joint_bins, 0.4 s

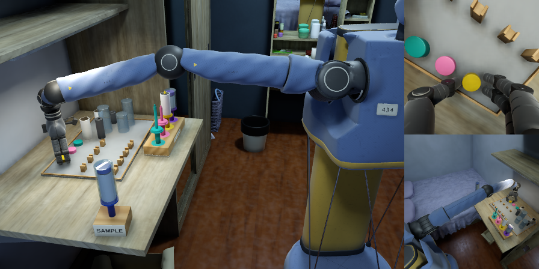R joints 27 103 -100 30 -45 65 24, -23 -1273 890, 0 1 -100, 93 37 0, 45, tips 0 -34 177, 15 33 178, -15 33 178. Torso joints 616. Base. Camera 1242 -714 1658, -88 1 -48, 3 100 -2

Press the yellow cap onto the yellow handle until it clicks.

127 129 129 128 128 128 128 56 128 133 128 128 123 128 128 123 128 128 128 128 128
